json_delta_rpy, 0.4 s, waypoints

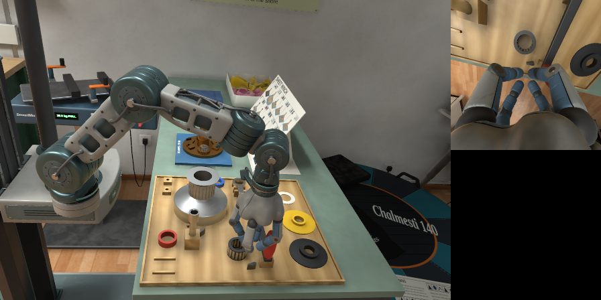R 555 -263 953, -1 1 -100, 88 -47 -1, 20, tips 0 -20 157, 19 0 157, 0 19 157, -19 0 157. Base. Camera 374 -851 1550, 13 86 -50, 99 -9 10

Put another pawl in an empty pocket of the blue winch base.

{"arm": {"position": {"x": 15.1, "y": 5.3, "z": -13.0}, "rotation": {"roll": -0.2, "pitch": -0.4, "yaw": -2.8}, "thumb": {"thumb_x": 0.0, "thumb_y": 0.0, "thumb_z": 0.4}, "index": {"index_x": 0.3, "index_y": 0.0, "index_z": 0.1}, "middle": {"middle_x": 0.0, "middle_y": 0.3, "middle_z": 0.1}, "ring": {"ring_x": -0.3, "ring_y": 0.0, "ring_z": 0.1}}, "base": {"forward": 0.2, "left": 0.0, "turn_left": 0.0}}
